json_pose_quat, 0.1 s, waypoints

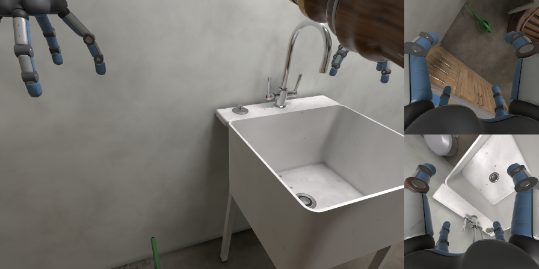R 681 -333 504, 0 0 -100, 0 100 0, 195, tips 0 -110 179, 109 0 179, 0 109 179, -109 0 179. L 598 638 603, 0 0 -100, -5 -100 0, 187, tips 0 103 179, 103 0 179, 0 -103 179, -103 0 179. Camera -3 502 762, 81 -28 -51, -32 -95 1
{"right": {"position": [0.681, -0.333, 0.504], "rotation": [0.001, 0.001, -1.000, 0.000], "gripper": 0.195, "thumb": [0.000, -0.110, 0.179], "index": [0.109, 0.000, 0.179], "middle": [0.000, 0.109, 0.179], "ring": [-0.109, 0.000, 0.179]}, "left": {"position": [0.598, 0.638, 0.603], "rotation": [0.001, -1.000, 0.025, -0.002], "gripper": 0.187, "thumb": [0.000, 0.103, 0.179], "index": [0.103, 0.000, 0.179], "middle": [0.000, -0.103, 0.179], "ring": [-0.103, 0.000, 0.179]}}

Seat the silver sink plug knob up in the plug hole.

{"right": {"position": [0.681, -0.333, 0.503], "rotation": [0.000, 0.000, -1.000, 0.000]}, "left": {"position": [0.625, 0.565, 0.573], "rotation": [0.003, -0.988, 0.155, -0.023], "gripper": 0.158, "thumb": [0.000, 0.092, 0.179], "index": [0.085, 0.000, 0.179], "middle": [0.000, -0.085, 0.179], "ring": [-0.085, 0.000, 0.179]}}
